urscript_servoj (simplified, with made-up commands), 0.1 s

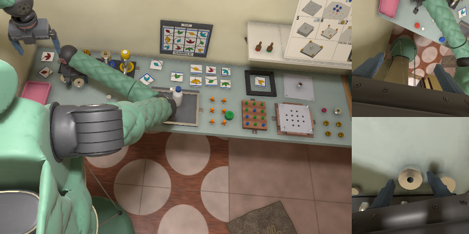R joints 33 26 -59 99 41 -95 55, 668 -51 842, 0 0 -100, -2 100 0, 70. L joints 164 -2 -140 135 -17 33 -126, 443 -37 1347, 0 0 -100, 0 -100 0, 110. Torso joints 897. Camera -303 -366 2200, 47 -10 -88, -11 -99 6
right: servoj([0.5807, 0.4520, -1.0237, 1.7246, 0.7150, -1.6583, 0.9578])
right: rq_move(93)
left: servoj([2.8657, -0.0316, -2.4371, 2.3526, -0.2945, 0.5729, -2.2016])
left: rq_move(0)
set_torso([0.897])

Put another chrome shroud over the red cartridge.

right: servoj([0.5718, 0.4481, -1.0290, 1.7033, 0.7032, -1.6352, 0.9491])
